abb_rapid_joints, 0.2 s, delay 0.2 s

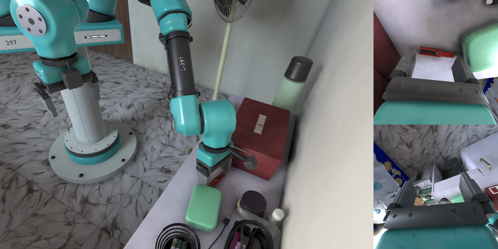R joints -23 57 103 -35 33 35, 612 0 215, 0 0 -100, -34 94 0, 94. L joints 7 82 53 -35 37 -147, 828 306 26, 17 4 -98, 27 -96 1, 79. Camera 1103 31 521, -65 39 -65, 45 89 8
T_ROB_R: MoveAbsJ [-22.8,57.1,103.0,-35.4,33.0,35.1], vmax, fine, tool0;
T_ROB_R: g_MoveTo 94.0;
T_ROB_L: MoveAbsJ [7.5,82.1,52.6,-35.4,37.2,-146.8], vmax, fine, tool0;
T_ROB_L: g_MoveTo 79.0;

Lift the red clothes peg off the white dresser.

T_ROB_R: MoveAbsJ [-22.8,57.1,103.0,-35.4,33.1,35.1], vmax, fine, tool0;
T_ROB_L: MoveAbsJ [7.5,83.1,50.8,-35.6,38.1,-146.5], vmax, fine, tool0;
